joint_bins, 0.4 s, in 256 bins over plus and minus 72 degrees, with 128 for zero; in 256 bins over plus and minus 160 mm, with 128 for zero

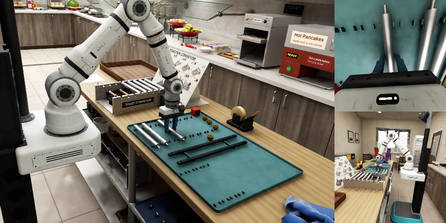R joints 4 39 117 0 24 84, 525 -34 17, 0 0 -100, -100 -3 0, 32. Torso joints 582. Base. Camera -152 -1054 635, 50 77 -39, 85 -52 6

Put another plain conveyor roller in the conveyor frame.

128 128 128 128 128 128 0 128 128 128 128
